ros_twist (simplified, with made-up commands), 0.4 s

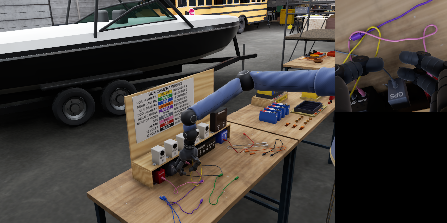R 859 -278 89, 12 -10 -99, 79 61 3, 23, tips 0 -24 158, 15 22 160, -15 22 160. Base. Camera 553 1134 1012, 26 -90 -35, -97 -26 -5

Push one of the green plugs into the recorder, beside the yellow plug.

twist: {linear: {x: -0.200, y: -0.105, z: 0.015}, angular: {x: 0.01, y: -0.04, z: -1.10}}
gripper: {position: 0.023}
thumb: {thumb_x: 0.000, thumb_y: 0.000, thumb_z: 0.000}
index: {index_x: 0.000, index_y: 0.000, index_z: 0.000}
middle: {middle_x: 0.000, middle_y: 0.000, middle_z: 0.000}
cmd_vel: {linear: {x: 0.000, y: 0.000}, angular: {z: 0.000}}
